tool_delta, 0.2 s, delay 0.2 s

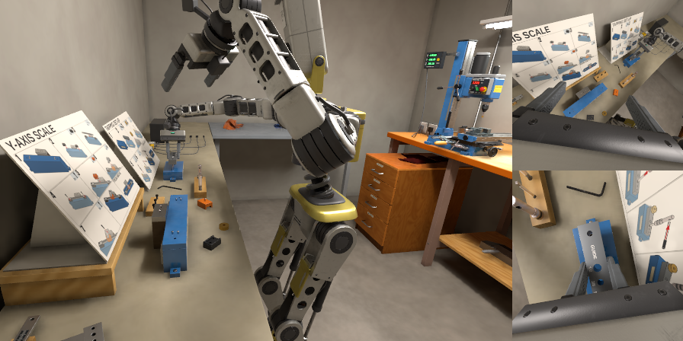R -370 392 1331, 7 94 -34, -98 0 -20, 34. L -148 29 690, -55 67 50, 62 -8 78, 110. Base. Camera 480, 2 32 95, 100 -5 0

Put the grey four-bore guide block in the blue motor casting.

R497500508500500500466 L500500499 B500500500
